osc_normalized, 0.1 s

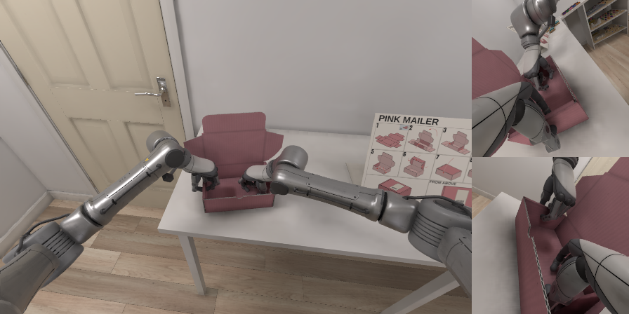R 646 17 4, 0 0 -100, 45 89 0, 16, tips 16 28 121, 18 72 121, 7 47 79, -11 44 70. L 615 176 41, 0 2 -100, -36 93 1, 3, tips 17 -33 122, 20 -54 121, 7 -51 66, -11 -46 60. Base. Camera 136 9 644, 73 10 -67, 13 -99 0

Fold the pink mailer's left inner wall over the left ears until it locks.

[-0.006, -0.002, 0.004, -0.001, 0.001, -0.027, 0.58, 0.000, 0.000, 0.000, 0.000, 0.000, 0.000, 0.000, 0.000, 0.000, 0.000, 0.000, 0.000, 0.021, 0.008, 0.005, -0.003, 0.003, -0.028, 1.00, 0.000, 0.000, 0.000, 0.000, 0.000, 0.000, 0.000, 0.000, 0.000, 0.000, 0.000, 0.000, 0.000, 0.000, 0.000]
